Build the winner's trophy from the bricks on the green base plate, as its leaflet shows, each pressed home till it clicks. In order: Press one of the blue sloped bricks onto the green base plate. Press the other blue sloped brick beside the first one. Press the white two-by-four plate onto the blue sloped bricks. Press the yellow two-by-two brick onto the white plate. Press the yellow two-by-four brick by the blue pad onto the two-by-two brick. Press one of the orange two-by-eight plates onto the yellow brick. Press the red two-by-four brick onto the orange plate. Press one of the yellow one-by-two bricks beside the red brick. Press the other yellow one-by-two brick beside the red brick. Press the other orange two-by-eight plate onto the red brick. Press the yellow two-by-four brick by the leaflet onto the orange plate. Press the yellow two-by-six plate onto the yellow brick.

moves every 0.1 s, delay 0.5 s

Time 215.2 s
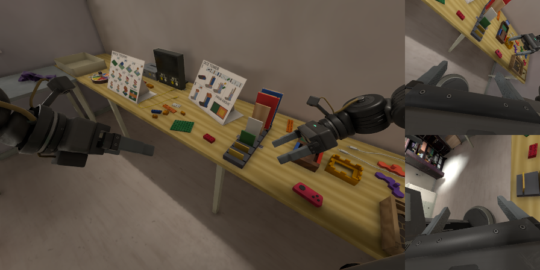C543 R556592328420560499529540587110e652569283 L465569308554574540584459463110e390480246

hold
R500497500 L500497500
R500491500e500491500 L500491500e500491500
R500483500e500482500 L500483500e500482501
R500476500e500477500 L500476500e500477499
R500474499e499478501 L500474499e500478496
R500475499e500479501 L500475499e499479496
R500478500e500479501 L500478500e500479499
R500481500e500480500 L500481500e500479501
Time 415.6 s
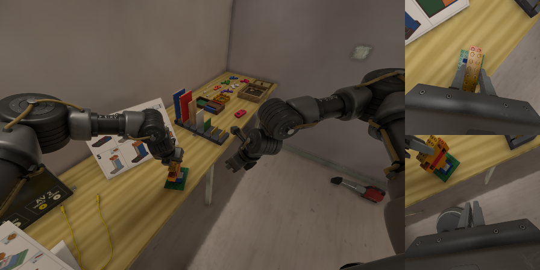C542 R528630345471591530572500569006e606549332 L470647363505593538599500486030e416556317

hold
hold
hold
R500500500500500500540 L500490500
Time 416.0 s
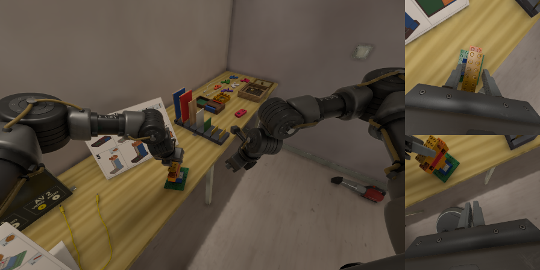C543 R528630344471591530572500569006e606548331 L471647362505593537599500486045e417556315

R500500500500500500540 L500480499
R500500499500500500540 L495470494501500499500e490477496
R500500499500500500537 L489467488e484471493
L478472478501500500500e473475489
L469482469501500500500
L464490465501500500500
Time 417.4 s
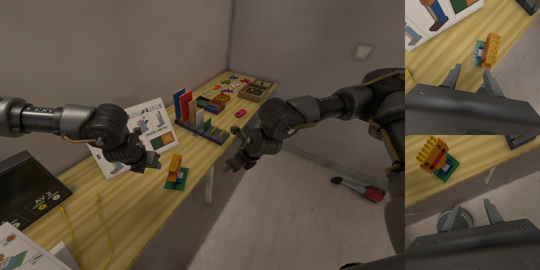C543 R528631344471591530572501569052e606548331 L451631342506591541599500486052e393542305

hold
hold
hold
hold
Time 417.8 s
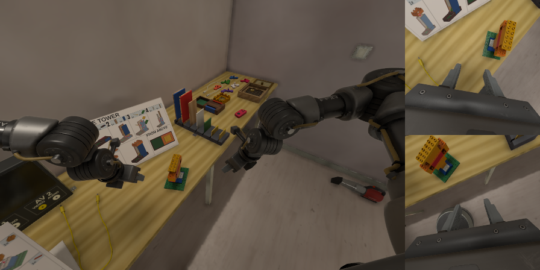C542 R528631344471591530572500569052e606548331 L440631331506591542599500486052e380542297

hold
hold
hold
hold
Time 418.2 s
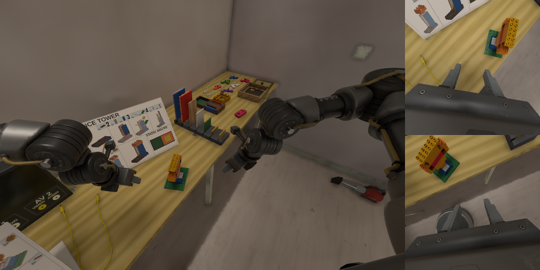C543 R528631344471591530572500569052e606548331 L438631329506591542599499486052e378542295

hold
hold
hold
hold
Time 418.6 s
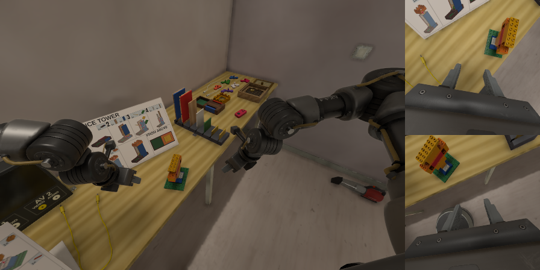C543 R528631344471591530572500569052e606548331 L438631329506591542599499486052e378542295

hold
hold
hold
hold
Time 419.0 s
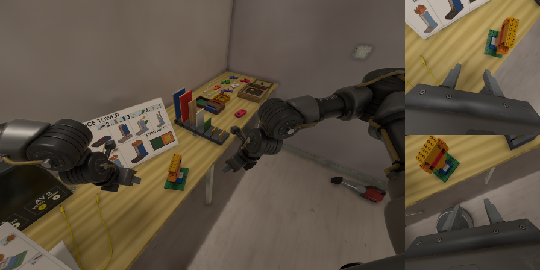C543 R528631344471591530572500569052e606548331 L438631329506591542599499486052e378542295

done
